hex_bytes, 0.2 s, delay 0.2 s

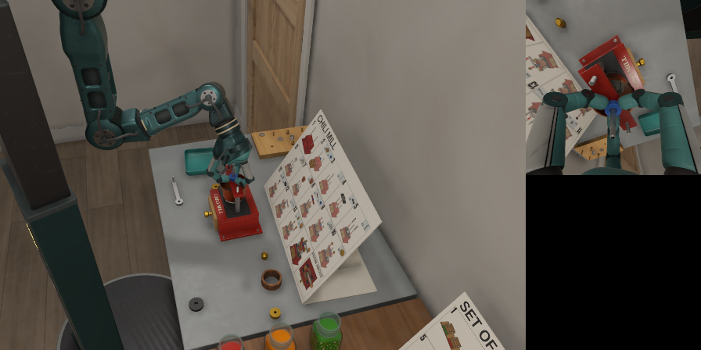R -54 884 955, 1 100 2, -72 -1 69, 17, tips 0 -17 135, 14 8 135, -14 8 135. Base. Camera 1025, 2 67 74, 100 -3 0

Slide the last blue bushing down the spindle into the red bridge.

800800800800800800DCA8007EC8018138078067DA81D803800800800
